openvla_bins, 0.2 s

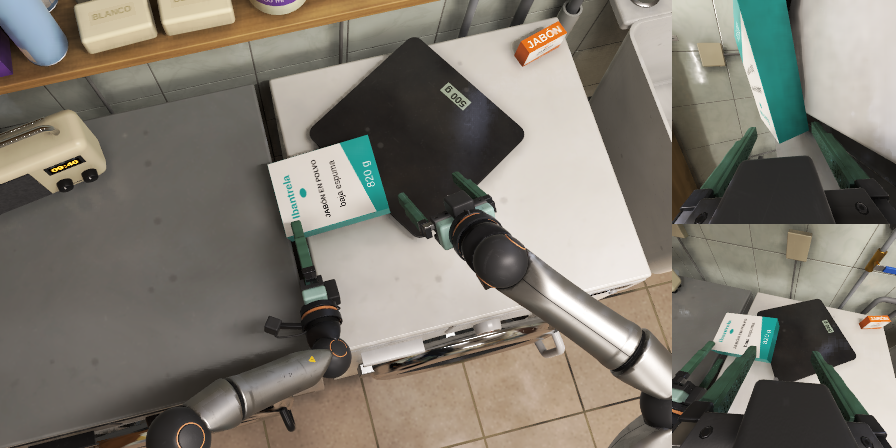R 147 -52 1117, -27 -43 86, 92 -37 11, 80. L -64 31 1299, -24 -81 54, 8 54 84, 80. Camera 1304, 0 -27 -96

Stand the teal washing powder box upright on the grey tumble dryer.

128 128 128 128 128 128 255 127 126 137 128 128 128 255
